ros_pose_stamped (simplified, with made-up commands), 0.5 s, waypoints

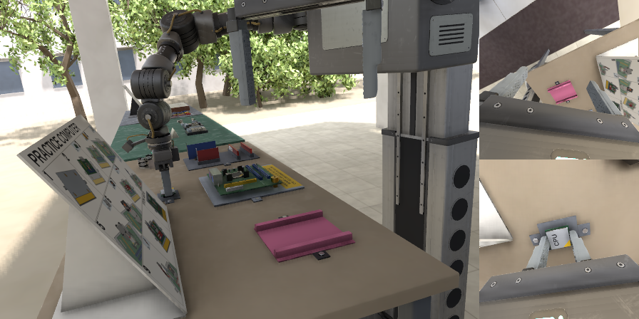R 560 -261 24, 0 -1 -100, -13 -99 1, 39. L 511 370 304, 0 0 -100, 69 -73 0, 110. Base. Camera 704 664 334, -36 -90 -26, -91 40 -11
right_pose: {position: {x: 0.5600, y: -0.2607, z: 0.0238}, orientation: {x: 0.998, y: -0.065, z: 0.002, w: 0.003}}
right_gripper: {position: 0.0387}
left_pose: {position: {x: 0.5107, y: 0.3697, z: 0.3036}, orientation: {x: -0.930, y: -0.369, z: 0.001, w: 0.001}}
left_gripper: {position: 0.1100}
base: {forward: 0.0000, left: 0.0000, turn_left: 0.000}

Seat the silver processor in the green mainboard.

right_pose: {position: {x: 0.5242, y: -0.2567, z: 0.0749}, orientation: {x: 0.978, y: -0.207, z: -0.001, w: 0.003}}
right_gripper: {position: 0.0287}
left_pose: {position: {x: 0.5105, y: 0.3699, z: 0.3036}, orientation: {x: -0.930, y: -0.369, z: 0.000, w: 0.001}}
base: {forward: 0.0001, left: 0.0000, turn_left: 0.000}
